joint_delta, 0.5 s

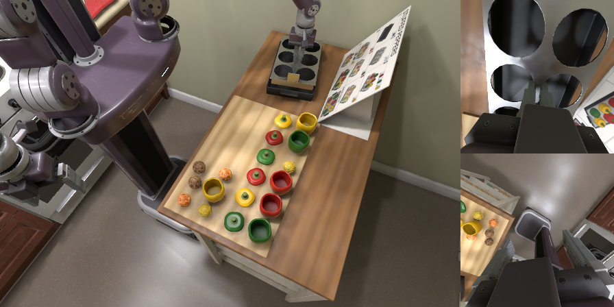R joints 61 -14 22 139 0 32 -13, 158 -360 316, 0 -1 -100, -74 -67 0, 94. L joints 43 72 4 65 0 39 58, 437 536 82, 0 -1 -100, 98 19 0, 12. Torso joints 879. Base. Camera 628 -365 846, -27 42 -86, 89 45 -6

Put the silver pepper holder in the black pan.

R501500500500500500499500 L495547506468472474527488 B500500500
